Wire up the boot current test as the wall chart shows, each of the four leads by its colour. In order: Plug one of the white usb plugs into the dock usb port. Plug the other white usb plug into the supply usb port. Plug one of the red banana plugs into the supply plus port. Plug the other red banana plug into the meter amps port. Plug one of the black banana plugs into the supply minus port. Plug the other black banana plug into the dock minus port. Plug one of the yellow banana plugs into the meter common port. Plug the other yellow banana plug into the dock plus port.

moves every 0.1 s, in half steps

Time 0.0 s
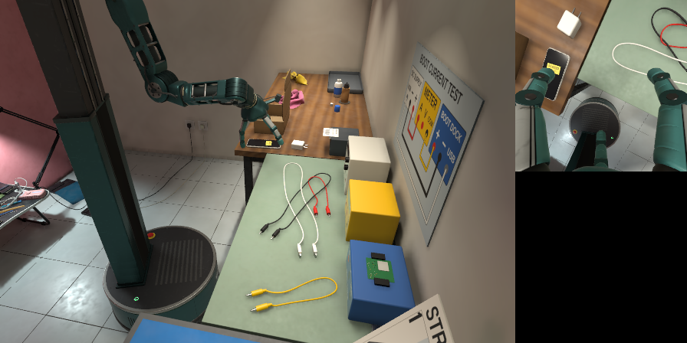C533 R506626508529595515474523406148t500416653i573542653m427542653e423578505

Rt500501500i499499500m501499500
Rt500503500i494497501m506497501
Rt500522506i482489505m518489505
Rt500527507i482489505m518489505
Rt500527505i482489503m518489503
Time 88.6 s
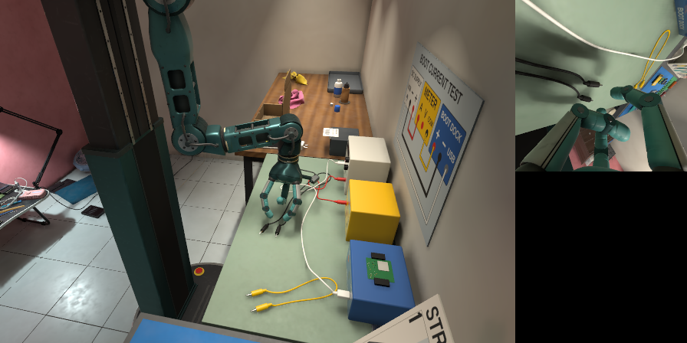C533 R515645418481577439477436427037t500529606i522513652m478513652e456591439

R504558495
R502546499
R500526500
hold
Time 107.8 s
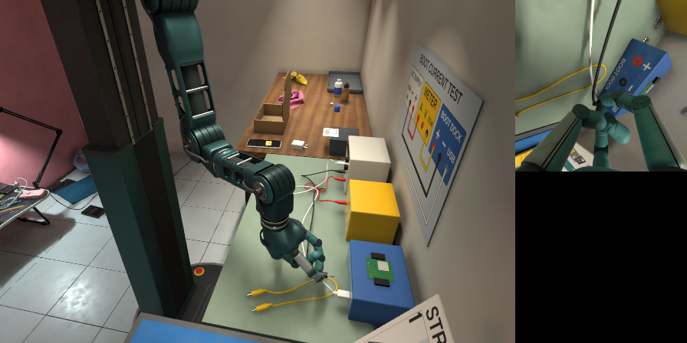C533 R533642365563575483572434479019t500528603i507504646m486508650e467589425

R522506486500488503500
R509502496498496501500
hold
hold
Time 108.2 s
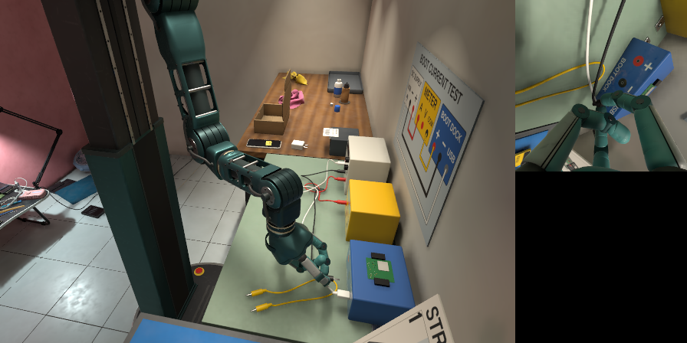C533 R535642364563576484573435481019t500528604i507504646m486508650e470588421

hold
hold
R513512518500498500500
R525522534500496503500
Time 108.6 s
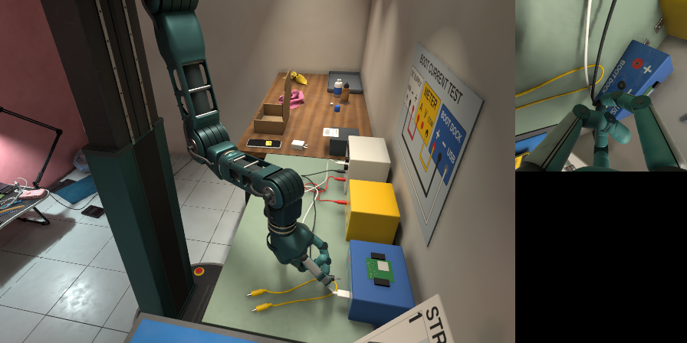C533 R537644366563576485574435482019t500528603i507504646m486508650e470588422

R530524535500496503500
R530516525
R522510514500498500500
R512504503
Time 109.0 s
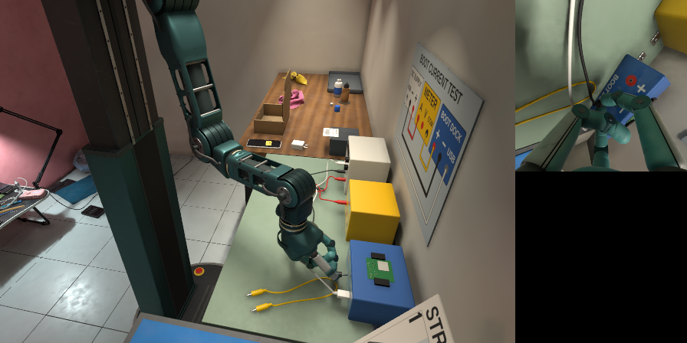C533 R542647371563577486575436484019t500528603i507504646m486508650e472588423

R509500499
R510498497
R509498499
R509500499
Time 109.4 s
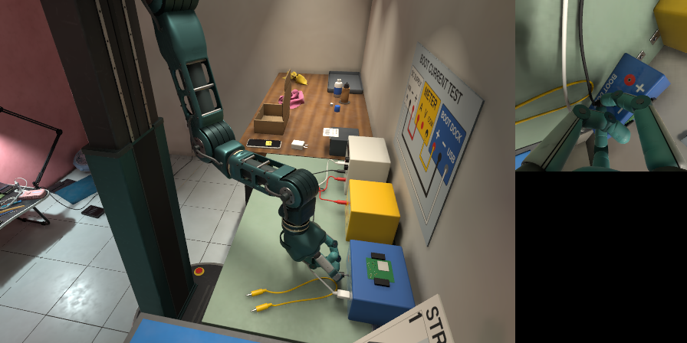C533 R543647370563577486575436483019t500528604i507504646m486508650e473587422

hold
hold
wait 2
R506498498
R507498500
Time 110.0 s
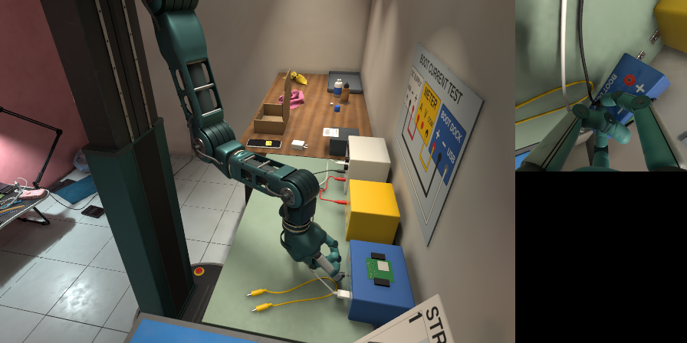C533 R544647370562577486575436483019t500528603i507504646m485508649e474587422

hold
hold
hold
hold
R507498500
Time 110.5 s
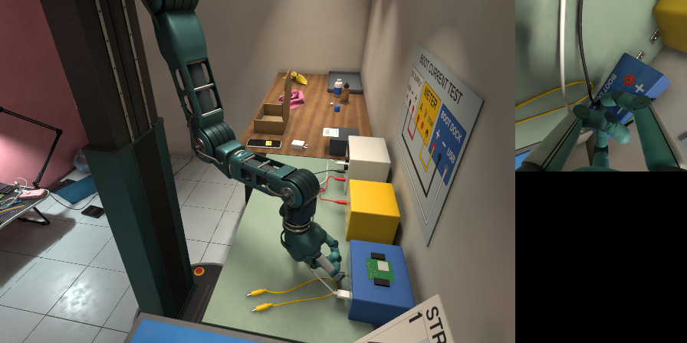C533 R544647370562577486575436483019t500528604i507504646m485508649e474587422

hold
R509498499
hold
R509500499
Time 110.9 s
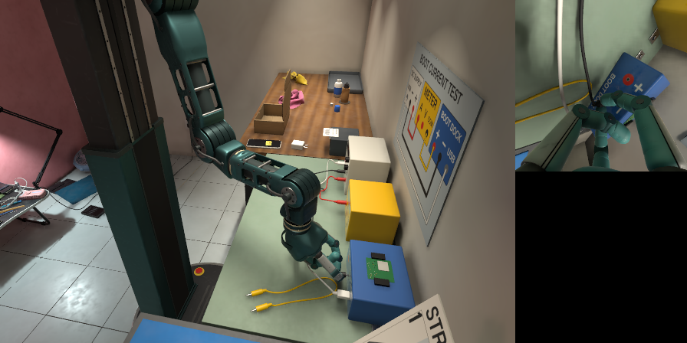C533 R544647370563577486575436483019t500528603i507504646m485508649e474587421

hold
hold
R507498500
R509500499
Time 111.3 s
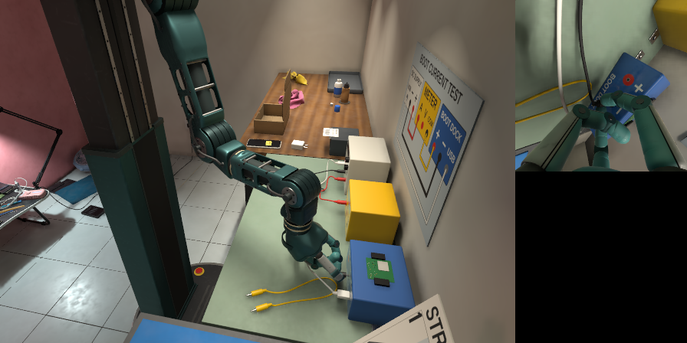C533 R544647370562577486575436483019t500528604i507504646m485508649e474587421

R512500499
hold
hold
hold
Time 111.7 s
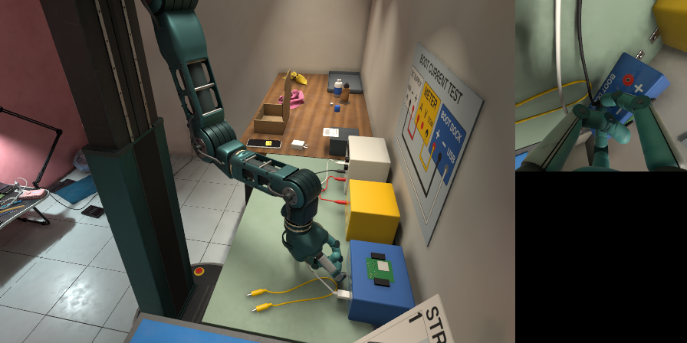C533 R544647370562577486575436483019t500528603i507504646m485509649e474587421

R512500499
R513500498
hold
R515498497
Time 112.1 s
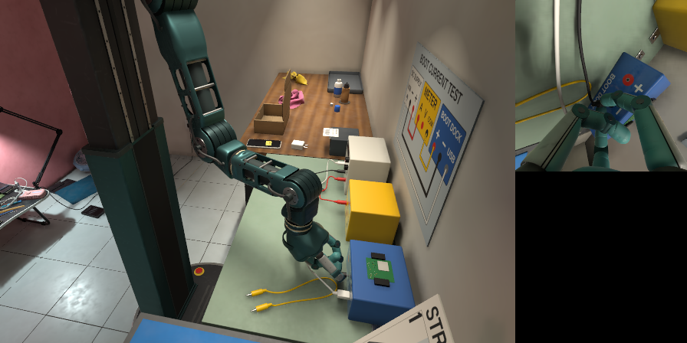C533 R545647370562577486575436483019t500528604i507504646m485509649e475587421

hold
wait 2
Rt500500499
hold
hold
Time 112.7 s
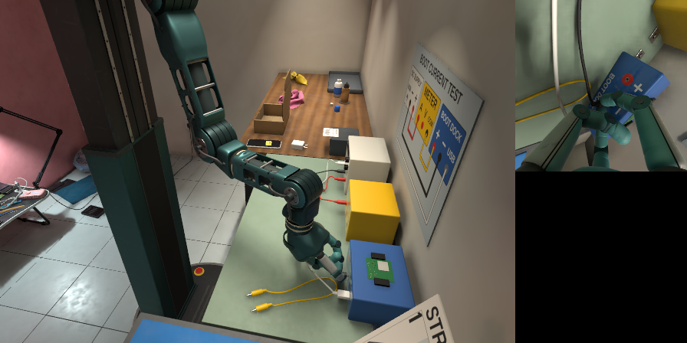C533 R545647370562577486575436483019t500528603i507504646m485508649e475587421

Rt500500501i498499499m503498498
Rt500501502i508504500m494504500
Ri507504499m492505499
Rt500501502i507504499m491505499
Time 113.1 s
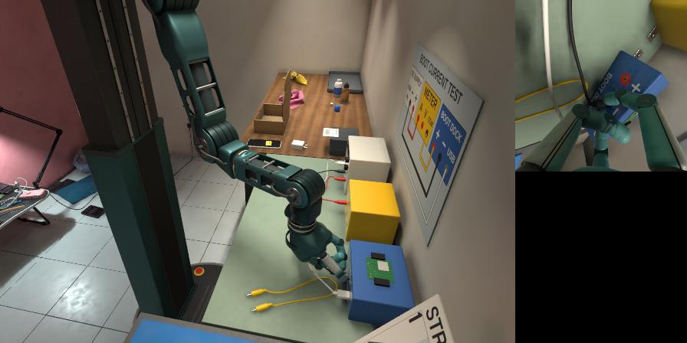C533 R547647370563577486575436484028t500529605i512507645m480511648e475587420

Rt500500502i509505504m498501502
Ri504502504m504498502
Rt500500498i500500503m507496502
Ri498499503m504498503
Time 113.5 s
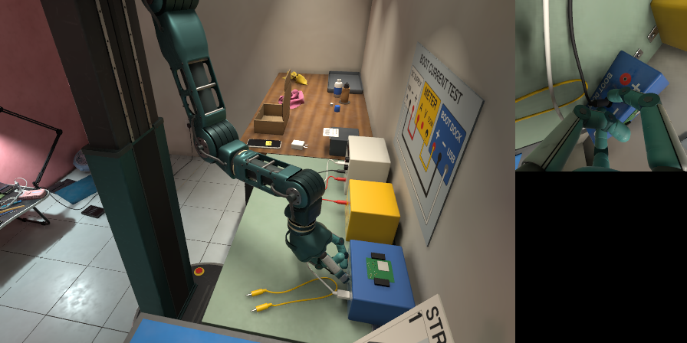C533 R546646370563577486575436484029t500529605i517510649m482510650e476587420

Ri499500503
Ri501500503
Rt500500501
hold
R497500500t500500502
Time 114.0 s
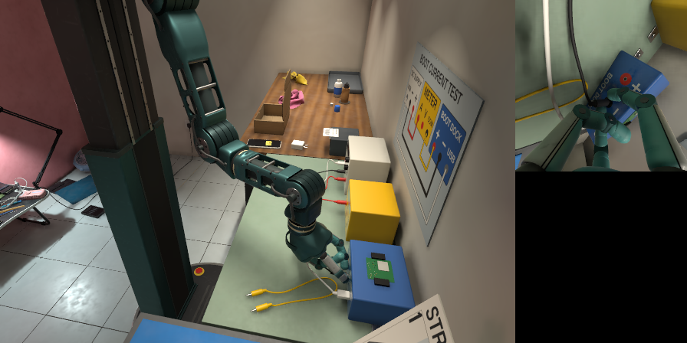C533 R546647370563577486575436484030t500530605i517510652m483510653e475587420

R490502500t500500502
R483504497502500499500
R486504498
hold
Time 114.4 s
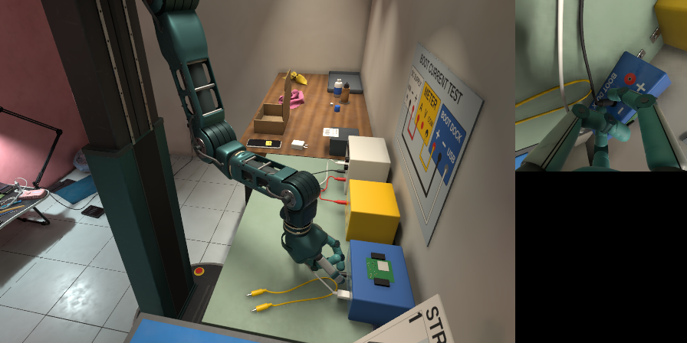C533 R544647370563576486574435483030t500530606i517510652m483510653e474587421

hold
hold
Ri492495500m508495500
Ri484491491m516491491
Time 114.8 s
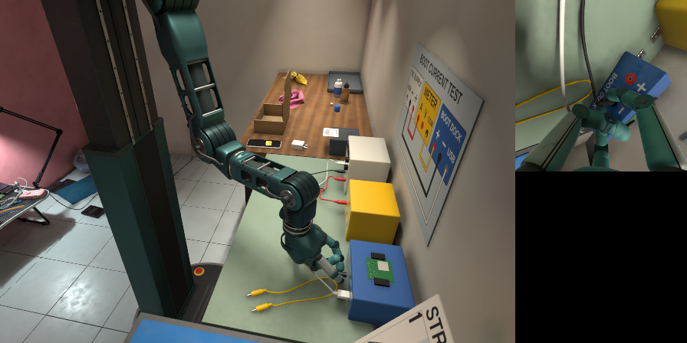C533 R544647370563576486574435483024t500529607i514508653m486508653e474587421

Ri484491491m516491491
Ri484491490m516491490
R498500501i485491490m515491490
hold
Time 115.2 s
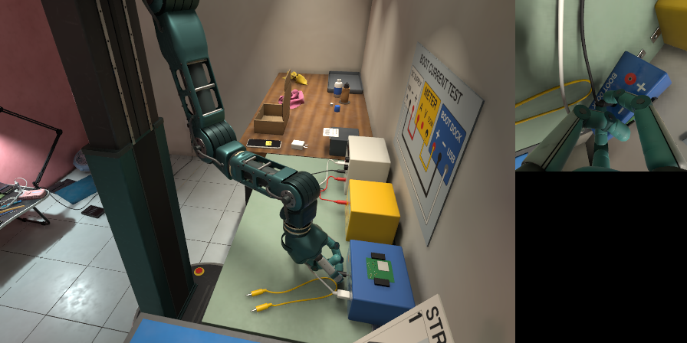C533 R544647369563576486574435483021t500529607i511507650m488507651e474587421

Rt500500498
hold
hold
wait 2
R504500499
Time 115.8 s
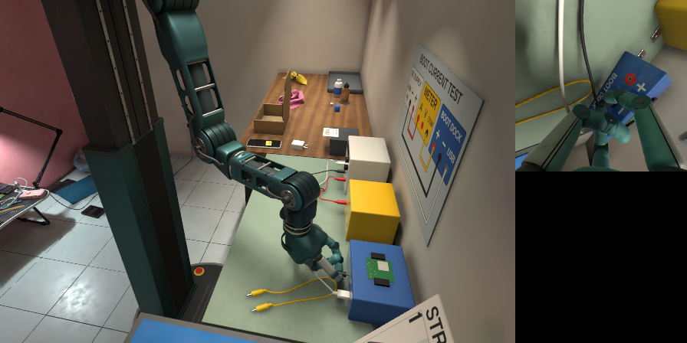C533 R544647370563576486574435483021t500530605i511507650m489507651e474587421

R509500499
R513498498
R516496495
R521498495
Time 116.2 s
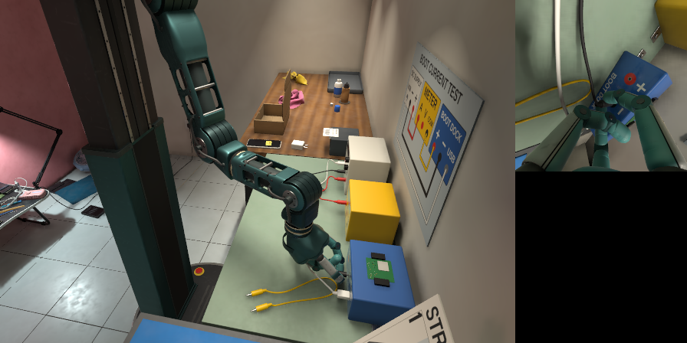C533 R545647369563577486575436483020t500529605i511506650m489507650e475587420

R524498495
R528498494t500499499
R530496493
hold
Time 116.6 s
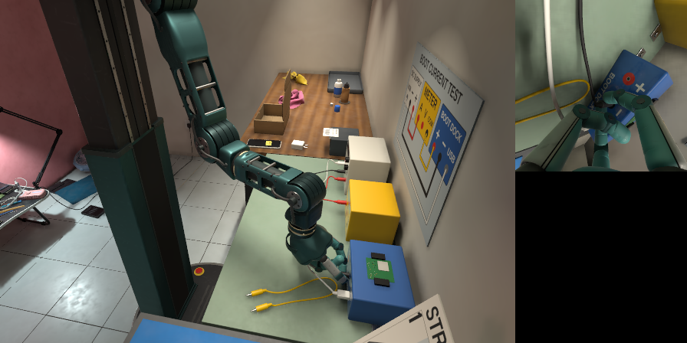C533 R546648369562577487575436482019t500529604i511506649m489506650e477586419

Rt500500501
hold
Rt500501502
hold
R515496497
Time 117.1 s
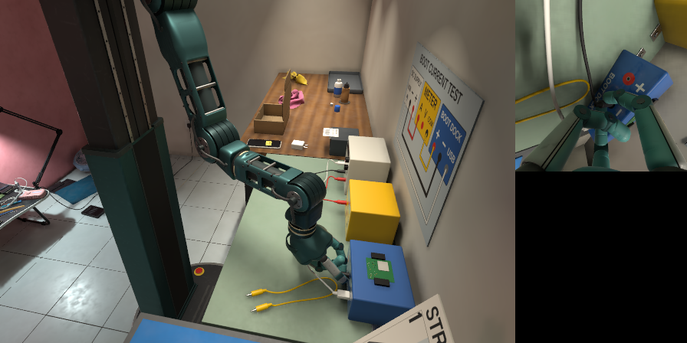C533 R546648369562577486575436483020t500529606i511506649m489507650e477586419

R509496499
R502496499
R496496501
hold
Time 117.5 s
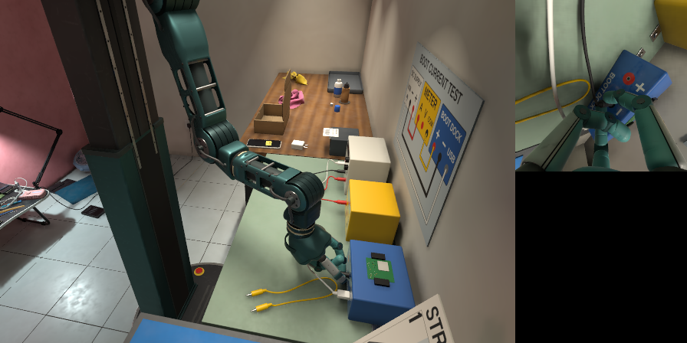C533 R546647369563576486575435483021t500530606i511506650m488507650e475587420

R497498502
hold
R498498501
Rt500500501i502501499m498501499
Ri507504499m493504499
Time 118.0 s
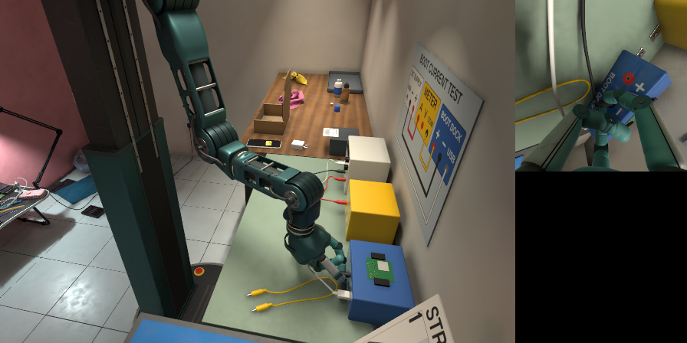C533 R546647369563576486575435483022t500530606i512507650m488507650e475587420

Ri507504499m493504499
Rt500499497i507504498m493504498
Ri508505501m492505501
Ri505503503m495503503
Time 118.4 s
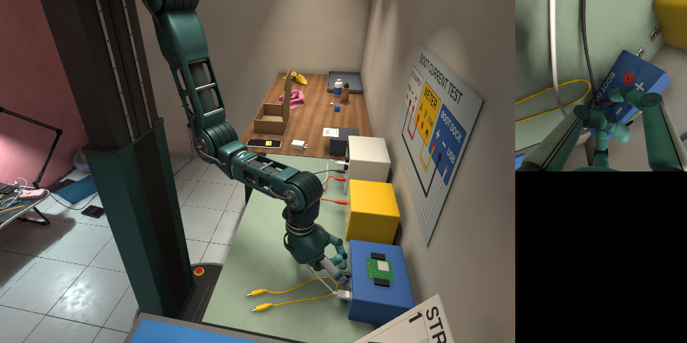C533 R546647369563576486574435483034t500529604i520511648m479512649e475587420

Ri502501504m498501504
hold
Rt500500501
Rt500501502
hold
Rt500501502
Rt500500501
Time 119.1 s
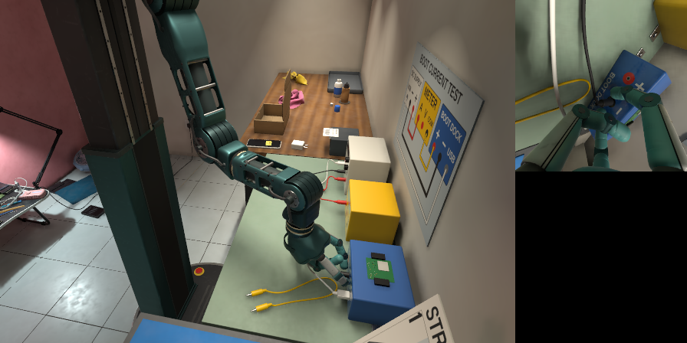C533 R546647369563576486574435483038t500530606i522513652m477513653e475587420

R496496501
R479474505500504500500
R461454508499510498500
R458462506498530497500
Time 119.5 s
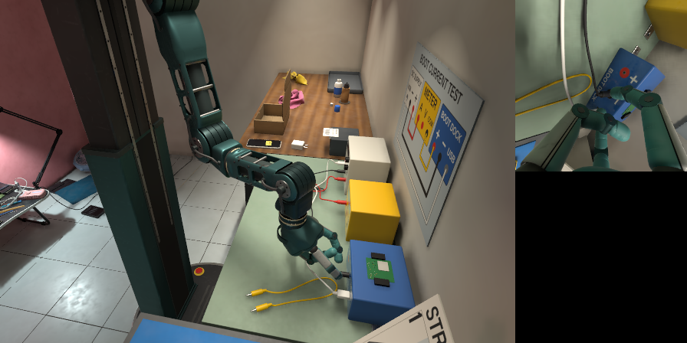C533 R540641370563576483573435480037t500529607i522513652m477513653e472588423

R461484504498550494500
R468500504497562492500
R470504502494564492500
R471504501495564494500
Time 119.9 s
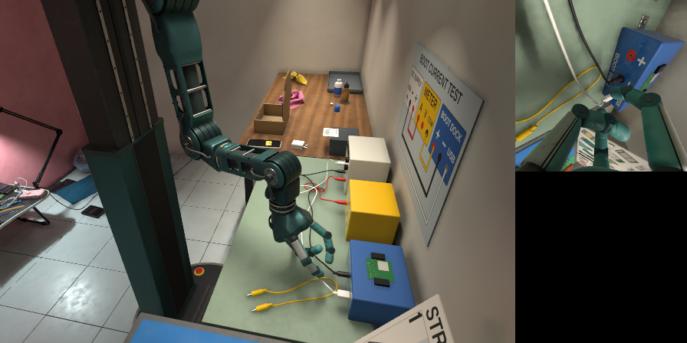C533 R533641370553572455555431454037t500530606i522513652m477513653e464590431

R471502501495564494500
R471502501495564496500
R470502500496564498500
R473500497496566498500
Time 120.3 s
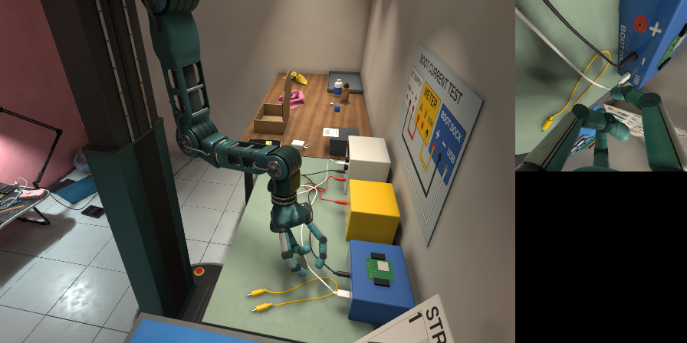C533 R527641370529569434528428437037t500529607i522513652m477513653e461591435

R473502497496566498500
R473502497499566498500
R472502496500564500500
R474502494502564499500
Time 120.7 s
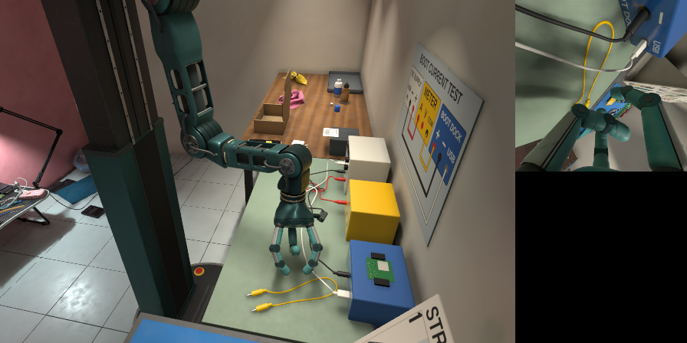C533 R520641369496568427497427432037t500530606i522513652m477513653e464590434

R472502493503564500500
R472500493504566499500
R471500491504566499500
R471500491505564496500
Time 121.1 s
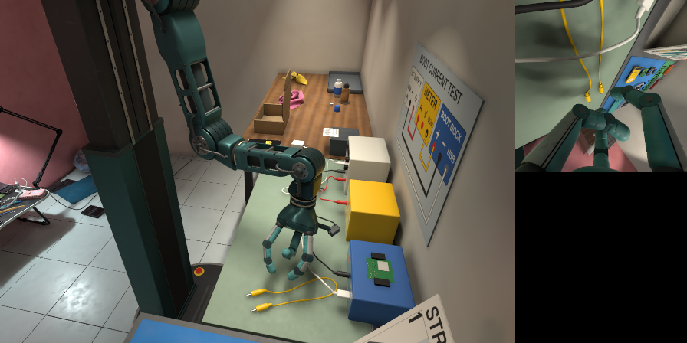C533 R514642368465570438466429439037t500529607i522513652m477513653e471589429

R473500490505564496500
R471500491506564495500
R470500490505564494500
R470500490505562494500
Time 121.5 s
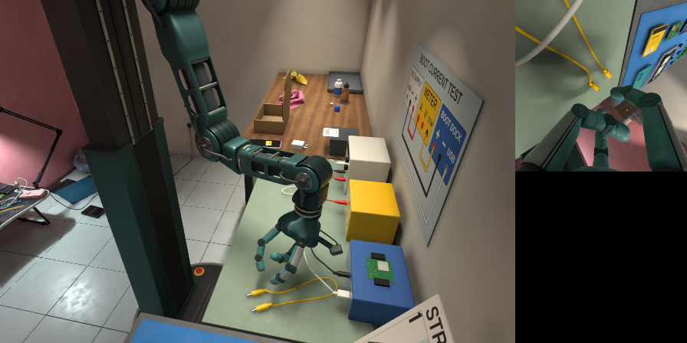C533 R507642366445574462439433458037t500530606i522513652m477513653e476587423

R472502488504556495500
R479506491504544495500
R485510493502530496500
R493508498500516497500
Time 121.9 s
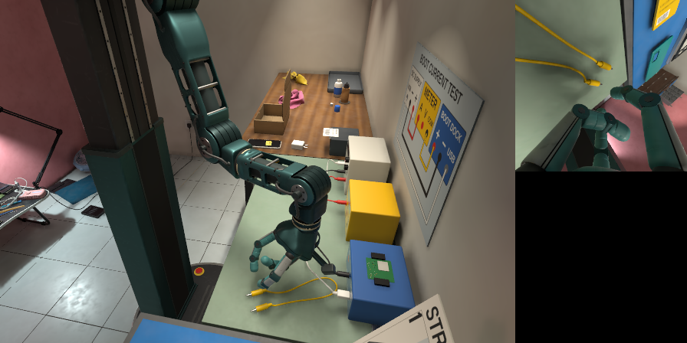C533 R503643365439576480427436476037t500530606i522513652m477513653e478586418

hold
hold
hold
Ri494496500m507496500
hold
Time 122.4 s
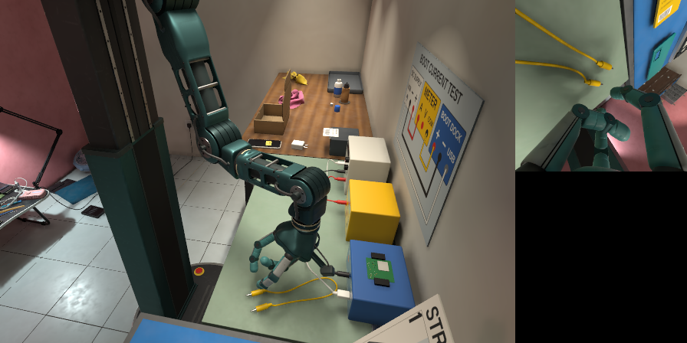C533 R503644365439577481427436477036t500529607i521512652m479512653e477586418

hold
hold
hold
hold
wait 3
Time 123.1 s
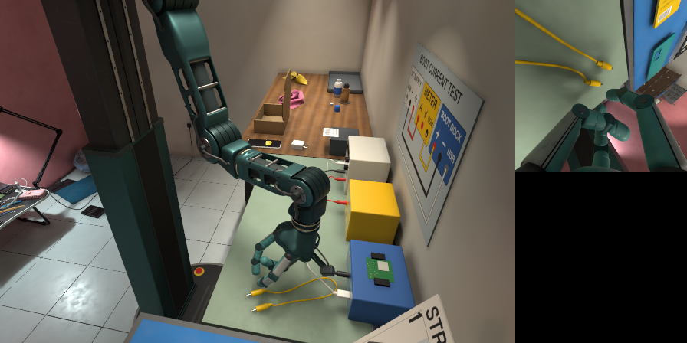C533 R503644365439577481427436477027t500529607i516509652m484509653e477586418

hold
R496526495500502500500
R494552492500504500500
R495560494500504500500
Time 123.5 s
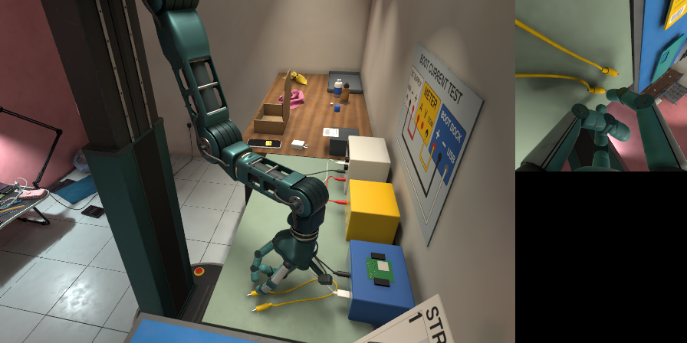C533 R502650365438576482427436478027t500530606i516509652m484509653e478585417

R499546496
R500526500
hold
hold
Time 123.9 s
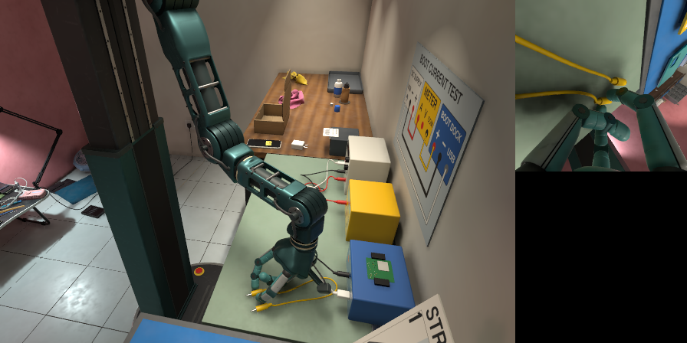C533 R502655364438576482427436478027t500529607i516509652m484509653e479585416

R498504501
R500506500m501500499
hold
hold
Ri499500501m502499500
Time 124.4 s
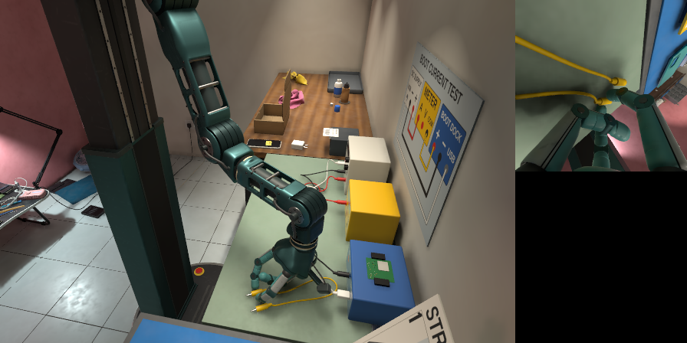C533 R502655364438576482427436479027t500529607i516509652m484509652e479585416

hold
Ri492496500m508496500
Ri484491491m516491491
hold
Ri489493492m511493492
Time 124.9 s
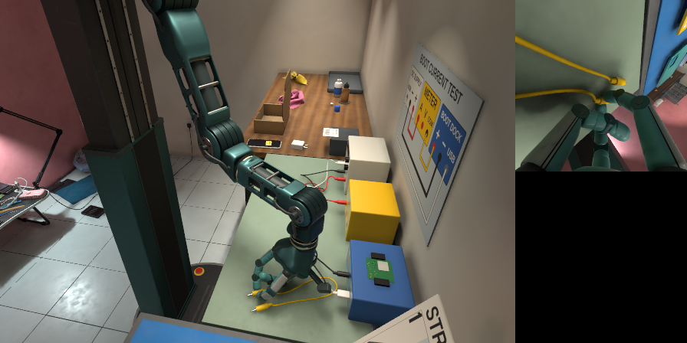C533 R502655364438576481427435479020t500530606i511506651m489506651e479585416

R500506503i492494495m507495496
Ri493494496m506495497
Ri494494496m505495497
Ri494493496m505495497
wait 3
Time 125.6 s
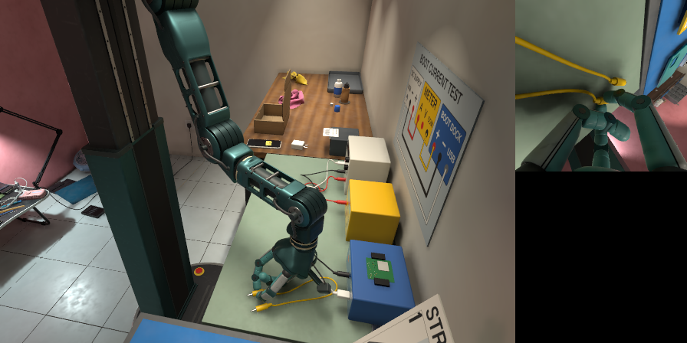C533 R502655364438576481427436479020t500529607i511506650m489506650e479585416

R502476506500496500500
R507450512501488502500
R516450523498468504500t500499497i491495495
R524472537496452505500i490494494
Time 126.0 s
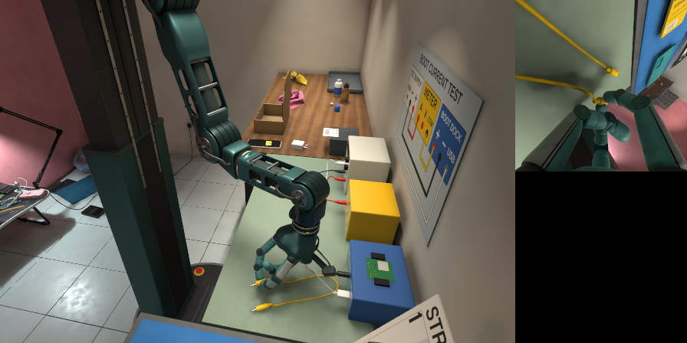C533 R504647367441576472431434468020t500529605i511506650m489506650e477586420

R527486544498442507500i489493493
R529488546498440507500
R530490545496440505500t500501501m507496496
R529490543495440504500t500501502
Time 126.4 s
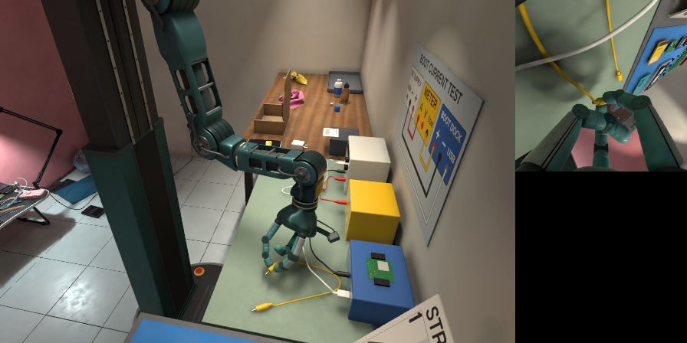C533 R511645375456572447453431445020t500529604i510506650m488507651e472589429

R528490542495440504500
R527492540495440504500
R527492540497440502500
R527492540498440501500
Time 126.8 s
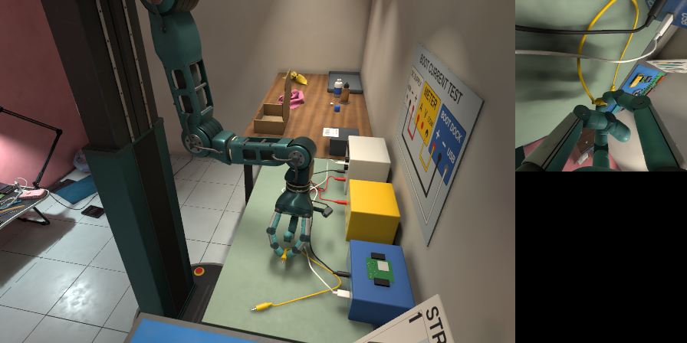C533 R517643383481570431481428433020t500529606i510506650m488507651e465590435

R527492540498440501500
R525492538500438500500
R527490537500438500500
R526490536503440500500
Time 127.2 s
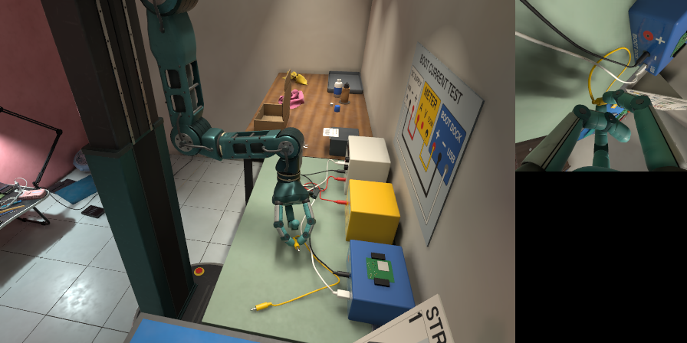C533 R524641391512569429512428431020t500530605i510506650m488507651e457591439

R526490536503440500500
R528492534503440500500
R528490534502438503500
R529490533504438502500
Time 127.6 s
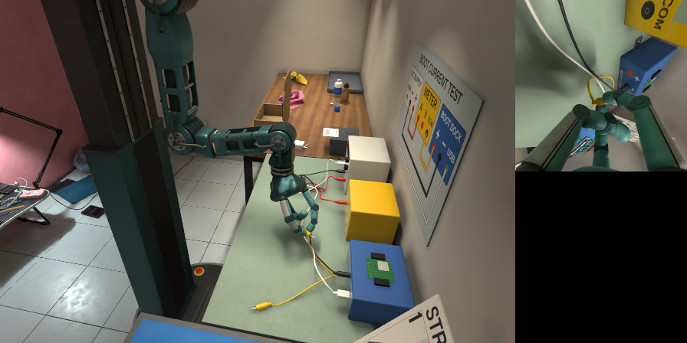C533 R531639399539571442541430441020t500529606i510506650m488507651e452591440

R529490533505440504500
R530492530504440505500
R531492532504440505500
R530494530504440505500
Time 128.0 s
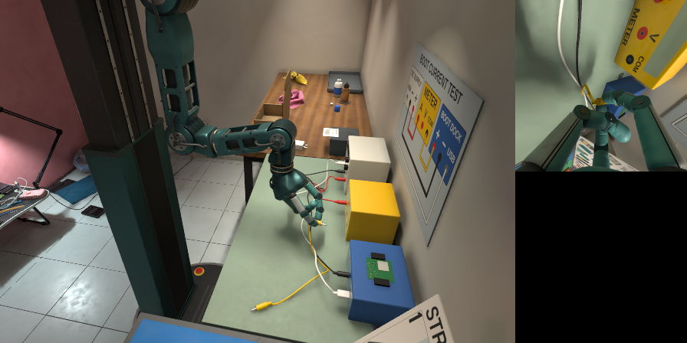C533 R537637406557574465563433462020t500530605i510506650m488507651e453591440

R530494528503442508500
R529494526503448508500
R533498518502462503500
R533504508501476502500
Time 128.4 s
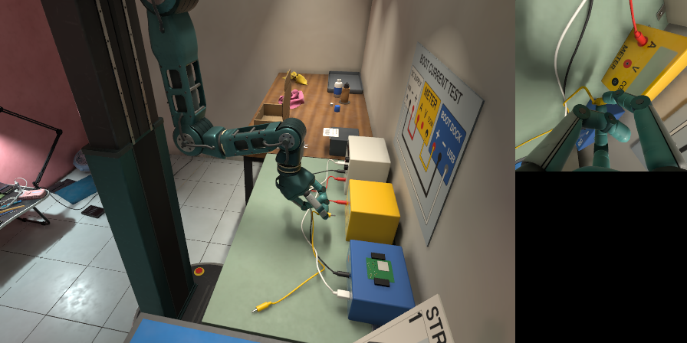C533 R544637411563577486575436483020t500530605i510506650m488507651e459591438

R524504502501488502500
hold
hold
hold
